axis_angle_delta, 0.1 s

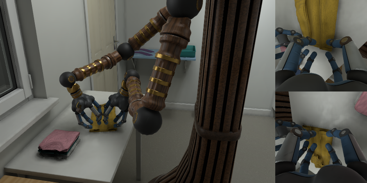R 537 58 853, -40 -13 -91, 81 -51 -28, 54, tips 0 -37 179, 37 1 179, 0 37 179, -36 0 179. L 448 34 853, 41 10 -91, -42 -86 -28, 54, tips 0 37 179, 36 0 179, 0 -36 179, -37 0 179. Base. Camera 85 1178 1521, 17 -91 -38, -98 -18 -1

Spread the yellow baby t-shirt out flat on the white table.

right position: -0.3 0.7 0.0; rotation: -0.97 0.22 0.03 0.4; gripper: 5.4; thumb: 0.0 0.0 0.0; index: 0.0 0.0 0.0; middle: 0.0 0.0 0.0; ring: -0.1 0.0 0.0
left position: -0.1 0.8 -0.1; gripper: 5.4; thumb: 0.0 0.0 0.0; index: 0.0 0.0 0.0; middle: 0.0 0.0 0.0; ring: 0.0 0.0 0.0
base: 0.0 0.0 0.0
